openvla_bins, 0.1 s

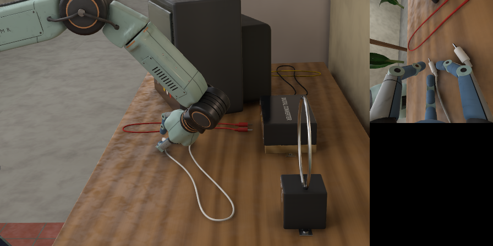R -48 42 1454, -41 30 86, 35 92 -15, 26, tips 0 -22 147, 19 8 146, -19 8 146. Base. Camera 569, -6 -93 -35

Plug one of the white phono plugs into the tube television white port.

128 129 128 128 128 128 37 128 126 127 130 129 127 126 129 127 128 128 128
